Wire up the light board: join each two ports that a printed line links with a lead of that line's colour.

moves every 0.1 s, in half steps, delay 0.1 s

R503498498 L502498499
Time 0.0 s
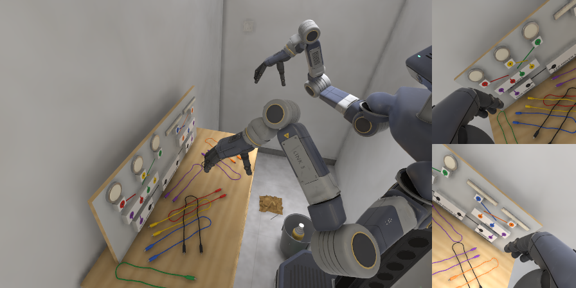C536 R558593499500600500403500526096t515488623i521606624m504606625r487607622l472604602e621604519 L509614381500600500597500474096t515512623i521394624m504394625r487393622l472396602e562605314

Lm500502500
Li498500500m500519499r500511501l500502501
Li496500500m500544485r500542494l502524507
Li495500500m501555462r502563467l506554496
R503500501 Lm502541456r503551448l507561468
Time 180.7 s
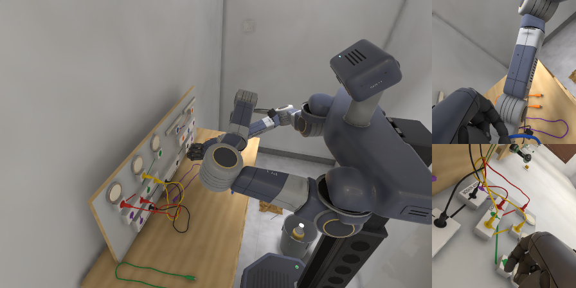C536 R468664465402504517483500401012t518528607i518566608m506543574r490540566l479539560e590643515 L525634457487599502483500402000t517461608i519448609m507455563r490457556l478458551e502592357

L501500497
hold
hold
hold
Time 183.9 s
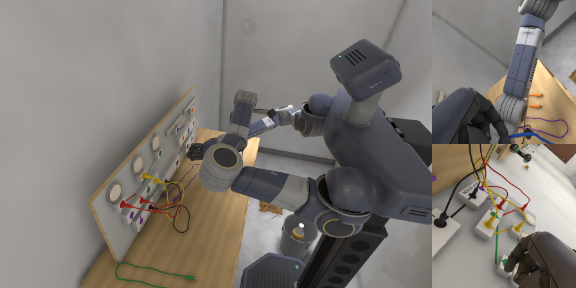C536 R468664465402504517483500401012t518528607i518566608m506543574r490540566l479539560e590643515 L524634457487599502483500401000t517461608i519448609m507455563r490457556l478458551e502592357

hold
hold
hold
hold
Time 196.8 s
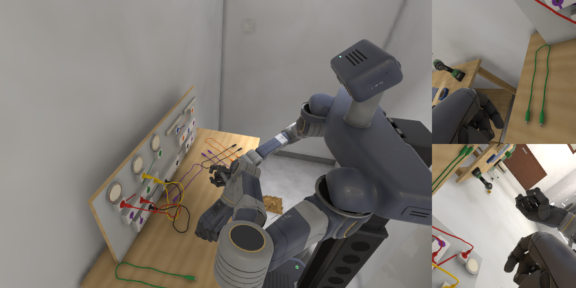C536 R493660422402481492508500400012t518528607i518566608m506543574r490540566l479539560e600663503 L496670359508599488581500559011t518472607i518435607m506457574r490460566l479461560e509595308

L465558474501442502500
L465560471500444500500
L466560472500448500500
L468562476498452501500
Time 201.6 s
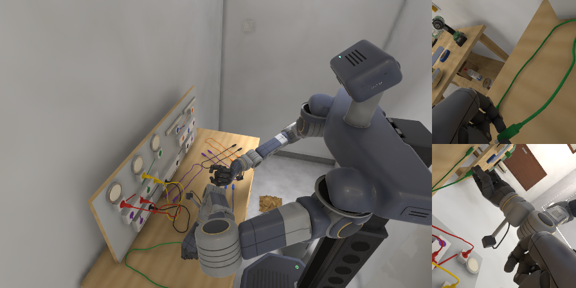C536 R493660423402481492508500400012t518528607i518566608m506543574r490540566l479539560e600663503 L482701365509599492568500573001t518466606i519443607m506456564r490459557l479459552e501614321

R497510524500496500500e487466524 L504472555503556501500m500499499r500499499l500499499e497472514
R497512527500496500500e489468522 L504472555503556501500e498470511
R495512525500496500500e491476518 L506472554503556501500e501472509
R496508519e492480513 L506472554503556501500e502472506
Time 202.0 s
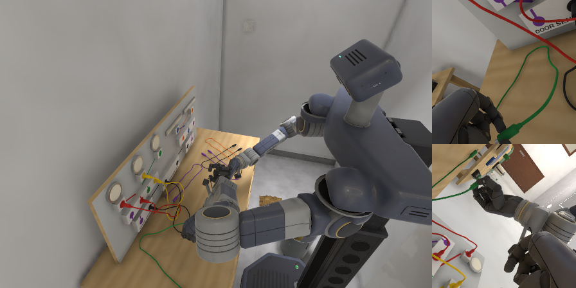C536 R492663428402481490511500401012t518528607i518566608m506543574r490540566l479539560e598657508 L483696377504599490593500538002t518466606i519443607m506455563r490458556l478458551e500607324

R500504510 L504472555503556501500e503472501
L503472554503556501500e504474499
L505472553503556501500e506474498
L505472553503554501500e507474495
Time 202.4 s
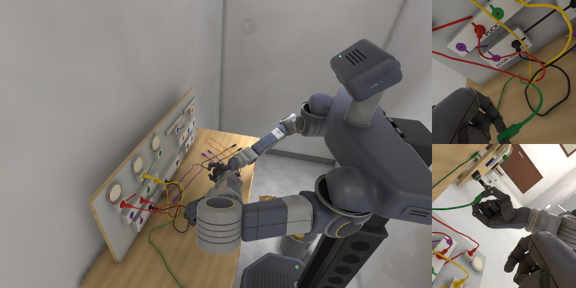C536 R491664430402481489511500401012t518528607i518566608m506543574r490540566l479539560e597654510 L483690389500600490600500496002t518466606i519443607m506455562r490458556l478458551e501601325

L503472554503556501500e507476493
L503472554503556501500e507476493
L503472554504556499500i501505498r500499500e508476494
R502500499 L503472554503556498500
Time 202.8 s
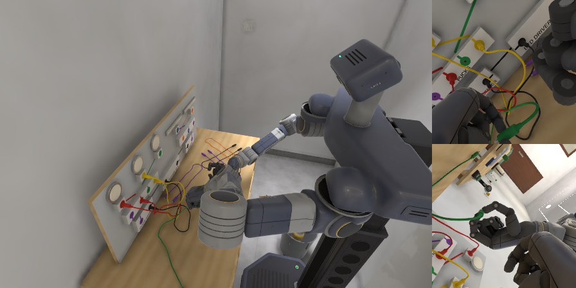C536 R491664430402481489511500401012t518528607i518566608m506543574r490540566l479539560e597654510 L483684402496600492589500455002t518466606i519443607m506455562r490458556l478458551e502595324

L502470552502556499500t501494497i501506497
L505470553502556499500t501493497i501507497
L505472553502556499500t501496498i500504498e504474517
L503472554502556499500
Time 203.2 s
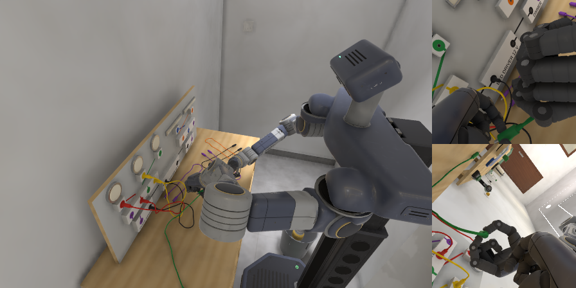C536 R491664430402481489511500401012t518528607i518566608m506543574r490540566l479539560e597654510 L484678414495600495563499422001t518466606i519444608m506455562r490457556l478458551e504590325

L502472552502554499500
L503474549502552499500
L504478541502544499500t500495498i501505497
L504482531502536499500t500494497i501506496
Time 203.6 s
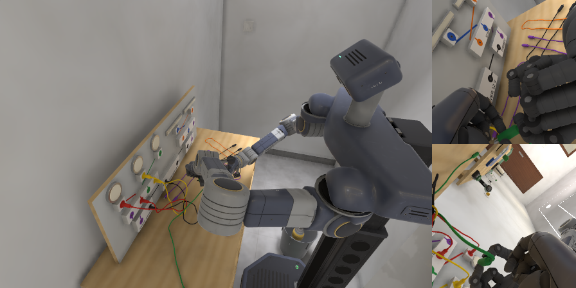C536 R491664430402481489511500401012t518528607i518566608m506543574r490540566l479539560e597654510 L484672425495600498529500404002t518466606i519443608m506455562r490457556l478458551e503591328

L505488521502526499500t500495498i501505497
L504492512502518499500t501496498i501504498e495518506
L503496505e497506507
Le498506504
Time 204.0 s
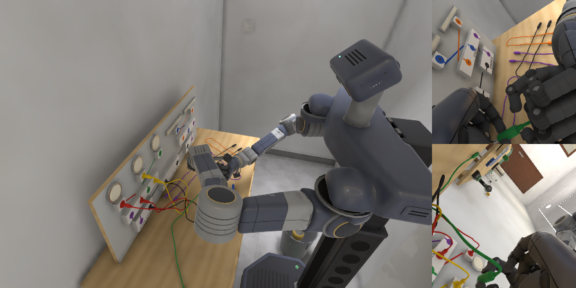C536 R491664430402481489511500401012t518528607i518566608m506543574r490540566l479539560e597654510 L484670430495600500511500401002t518466606i519443607m506455562r490457556l478458551e501598330

hold
hold
hold
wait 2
L501498497498500501500
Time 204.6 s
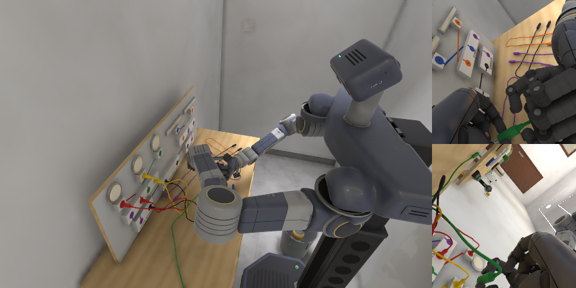C536 R491664430402481489511500401012t518528607i518566608m506543574r490540566l479539560e597654509 L484670430495600500512500401002t518466606i519443607m506455562r490457556l478458551e500599330

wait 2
L503500498
hold
R499500498499498503500
R493504497500498507500
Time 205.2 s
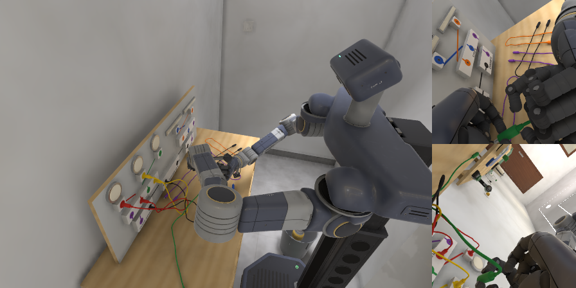C536 R491664430402481489511500401012t518528607i518566608m506543574r490540566l479539560e597654509 L484670430495600499512500401002t518466606i519443607m506455562r490457556l478458551e500598330

R487510495500500510500
R484512494499500513500
R484510494499500513500t500505500i501495500
R488508496500500510500
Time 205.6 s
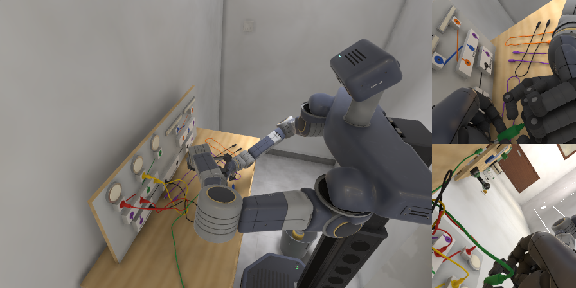C536 R488666429405472488512500401010t518529607i518565608m506543574r490540566l479539560e594658507 L484670430495600499512500401002t518466606i519443607m506455562r490457556l478458551e500598330

R493506497499500506500i500495500
R496502498499500503500t500502500i500495500
Ri500495500
Rt500502500i501495500
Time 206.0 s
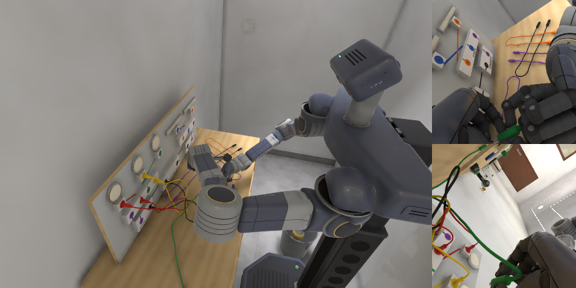C536 R486667429406469488512500401003t518533607i518558608m506543574r490540566l479539560e592659506 L484670429495600499512500401002t518466606i519443607m506455562r490457556l478458551e501598330

Rt500499500i500499500
Rt500505497i501495497m500500499r500500499l500500499
Rt501510495i502490495m500500497r500500497l500500497
Rt501513493i502488493l501500497
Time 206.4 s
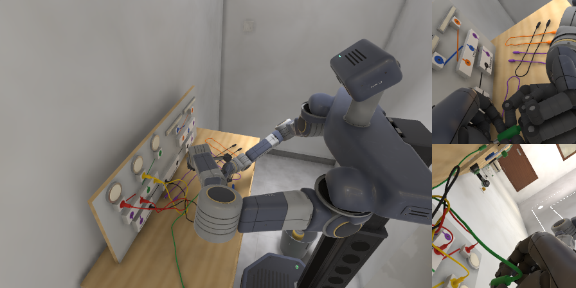C536 R486667429406469488512500401001t518534606i519557608m507543573r490540565l479539559e592659506 L484670430495600499512500401002t518466606i519443607m506455562r490457556l478458551e500598330

Rt501512494m500500497r500500497
Ri502488493m500500497r500500497l501501497
Rm500500497r500500497
Rm500500497r500500497l500500498 Lt500498500i500502499
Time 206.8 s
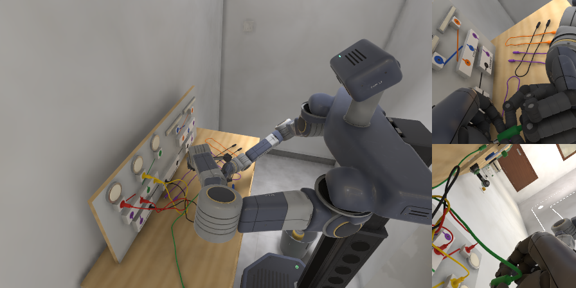C536 R486667429406469488512500401001t518535606i519557608m507544569r490540561l479540555e592659506 L484670430495600499512500401002t518466606i519443607m506455562r490457556l478458551e500598330

Rm500500497r500500497l500500498 L501498497t501500500i500501500
Lt500502500i500499500
Rm500500497r500501498l500501498 L499498498t500503500i500497500
L500494500t500504500i500496499
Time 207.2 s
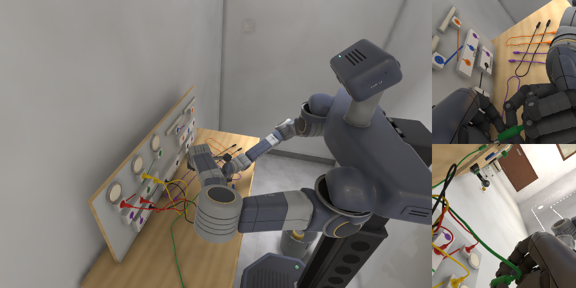C536 R486667429406469488512500401001t518535606i519557608m507544567r491540559l479540553e592659506 L484670429495600499512500401004t518467606i519442608m506455562r490457556l478458551e501598330

Rm500500497r499501498 L500488500t499507500i499491500m500501503r500501502l500501501
L498478497t499506501i499491500m500501506r500500504l501502505
Rm500501498r499501499l500501499 L493470497t499504500r500501504l500501504
L493472497m500500506r500503504l501502504e499508496
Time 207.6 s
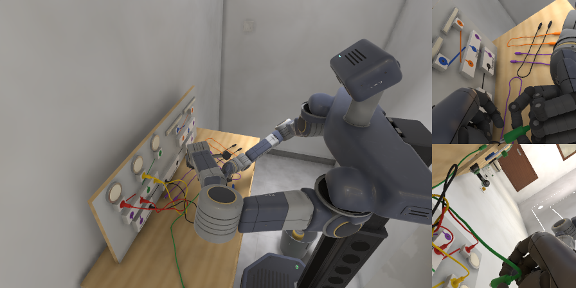C536 R486667429406469488512500401001t518535606i519557608m507544563r490541557l478541552e592659506 L483666429495600499512500401016t517475607i518432608m506456568r490458560l479460554e501597329

Lm500500506r500502504l500501504e494542492
Rr500502499 Lr500501505l501501504e492568489
Le493580493
Lm500500501e498578497
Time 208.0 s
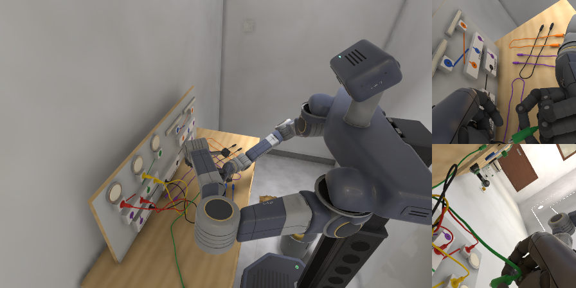C536 R486667429406469488512500401001t518535606i519557608m507545563r490543556l478541551e592659505 L482664429495600499511500401016t517475606i518431608m506456573r490460565l479461559e500609327

Li499500500r500500501l500500501e501580504
Le504584509
Lt500499500i500501500e507580514
R500496500503500501500 L502496499t500498500e506552513
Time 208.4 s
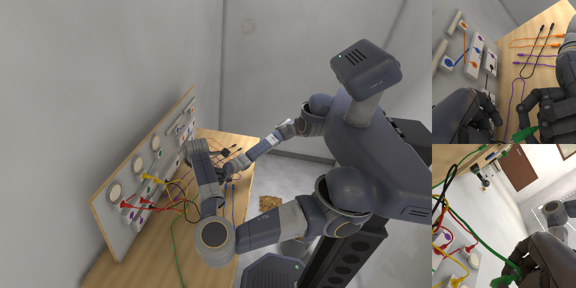C536 R486667429406469488512500401001t518535606i519557608m507545563r490543556l478541551e592660506 L482664429495600499512500401016t517475606i517431608m506456574r490460566l479461560e500627329

R497494502507502500500 L499488498t501494498i501505498m500500499r500500498l500499498e502516506
R489490505515506497500 L496484491501496502500t500498499i500502499m500501500r499500500l500499500
R481486508523510494500 L494486477501488502500t501495498i501506498m500500498r500500498l500500498
R474480511530514491500 L493488461501480502500t500501501i500501501m500500501r500500501l500500501
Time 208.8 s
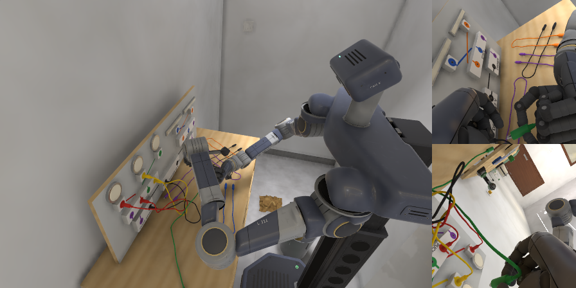C536 R484665430405472489509508401001t518535606i519557608m507545563r490543556l478541551e592658507 L481662428495600500514500401010t518471605i518435606m506457573r490460565l478460559e501629329

R466474514541518489500 L493494444498470501500t500496499i501505499m500500499r500500499l501500499
R463470516546520485500 L493504427498460501500t499502502i499498502m500500502r500500502l501500501
R461470517545522484500 L494516414499454503500t500502501r500500501e527504430
R458472517545524484500 L495524406499448503500e535510427
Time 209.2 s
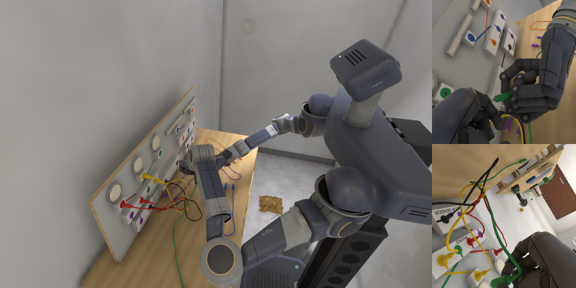C536 R476660434402483495498537407001t518535606i519557608m507545563r490543556l478541551e587653509 L479662415494600498538500408008t517469606i518437607m506457573r490460565l479461559e504629319

R455474516545526484500 L496528403498446501500e538514432
R454476518537524484500 L496528403498446501500e539516441
R450480520530520487500 L497528405497446502500e539516448
R451486517520514491500 L497528405497446502500e542518451
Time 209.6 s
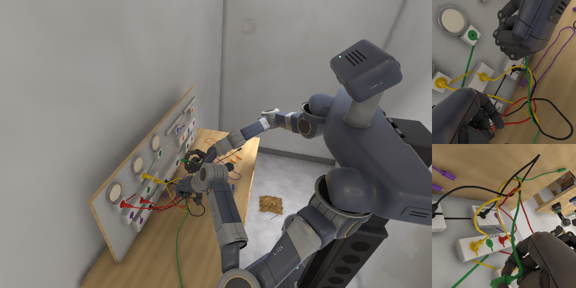C536 R465655438401494509489564423001t518535606i519557608m507545563r490543556l478541551e571646510 L478668394494600495572501430011t518472606i517435608m506456574r490460566l479461559e512632303

R459490514513510494500 L495530406496446501500e539518461
R469494512 L495528406496444501500e538518464
R479498508 L497528405496444501500e539518468
R489500505 L497528407496446501500e537518472
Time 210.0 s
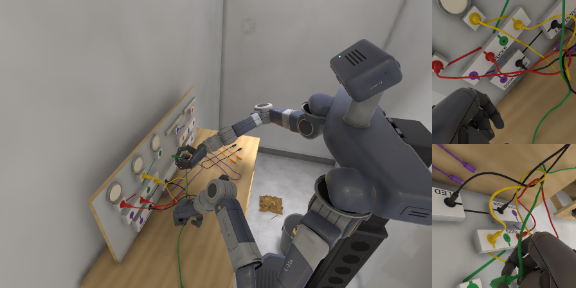C536 R456654441401497515488570430001t518535606i519557608m507545563r490543556l478541551e560638508 L476675373496599490594500466011t518472606i517435608m506456574r490460566l479461559e522636294

R498498501501500502500 L496526410496450501500e534516476
L496522420497456499500e531514481
L497520436497462499500e522510487
L499514452497472499500
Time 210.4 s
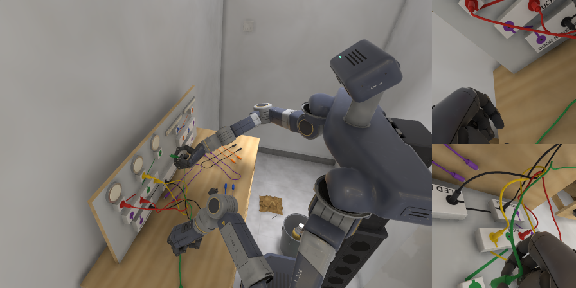C536 R455654441401496515487570430001t518535606i519557608m507545563r490543556l478541551e559637508 L475681352501599488600500504011t518472606i517435608m506456574r490460566l479461559e531640287

L500508468497482499500
L501504484498490501500
hold
hold
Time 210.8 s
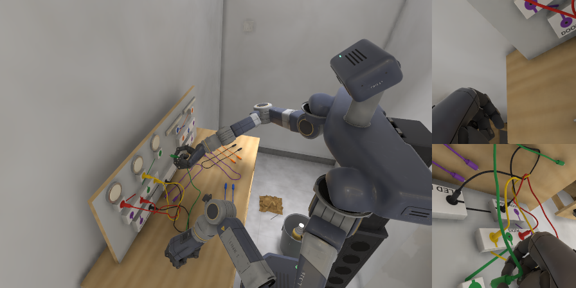C536 R455654441401496515487570430001t518535606i519557608m507545563r490543556l478541551e560637508 L475682348502599487599500514011t518472606i517435608m506456574r490460566l479461559e533641286

hold
hold
hold
L501498502
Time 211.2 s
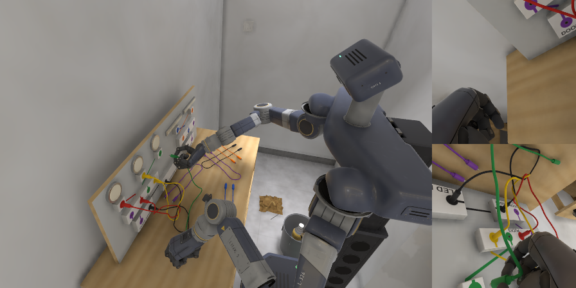C536 R455654441401496515487570430001t518535606i519557608m507545563r490543556l478541551e560637508 L475682348501599487599500513011t518472606i517435608m506456574r490460566l479461559e533641286

hold
hold
hold
R497498502500498500500
R492498506501496502500t502518490i504482489
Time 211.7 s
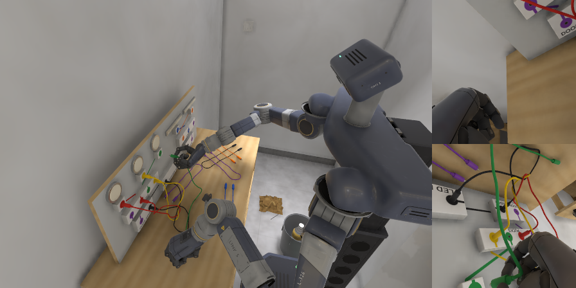C536 R455654441401496514487570430001t518535606i519557608m507545563r490543556l478541551e559637508 L475682348501599487599500513011t518472606i517435608m506456574r490460566l479461559e533641287

R485500506501496502500t503521487i505479486
R479500508t503522486i505479485
R476500507i505479484
R476500507
